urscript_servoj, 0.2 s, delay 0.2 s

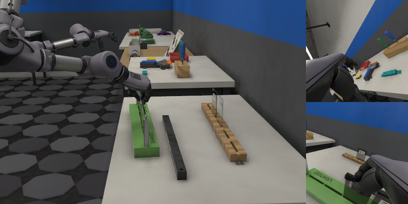R joints -32 35 112 12 -26 53, 378 -388 126, 29 33 -90, 92 -37 17, 0, tips 16 39 124, 21 53 125, 5 51 125, -11 50 121, -28 48 109. L joints 5 2 93 -31 -29 26, 599 334 227, 55 25 -80, -80 -11 -59, 96, tips 15 12 123, 26 -105 124, 5 -106 125, -16 -106 122, -40 -102 103. Torso joints 643. Base. Camera -255 -1471 472, 51 81 -28, 84 -54 -2
servoj([-0.5650, 0.6029, 1.9476, 0.2120, -0.4452, 0.9214]) # right
rq_move(255) # right
set_thumb([0.016, 0.039, 0.124]) # right
set_index([0.021, 0.053, 0.125]) # right
set_middle([0.005, 0.051, 0.125]) # right
set_ring([-0.011, 0.050, 0.121]) # right
set_little([-0.028, 0.048, 0.109]) # right
servoj([0.0865, 0.0348, 1.6272, -0.5439, -0.5137, 0.4488]) # left
rq_move(0) # left
set_thumb([0.015, 0.012, 0.123]) # left
set_index([0.026, -0.105, 0.124]) # left
set_middle([0.005, -0.106, 0.125]) # left
set_ring([-0.016, -0.106, 0.122]) # left
set_little([-0.040, -0.102, 0.103]) # left
set_torso([0.643])
set_base([0.000, 0.000, 0.0000])

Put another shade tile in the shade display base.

servoj([-0.5566, 0.5875, 1.9076, 0.2465, -0.4028, 0.8820]) # right
set_thumb([0.019, 0.066, 0.110]) # right
set_index([0.020, 0.036, 0.118]) # right
set_middle([0.005, 0.046, 0.123]) # right
set_ring([-0.011, 0.048, 0.121]) # right
set_little([-0.028, 0.047, 0.108]) # right
servoj([0.0863, 0.0355, 1.6277, -0.5431, -0.5143, 0.4481]) # left
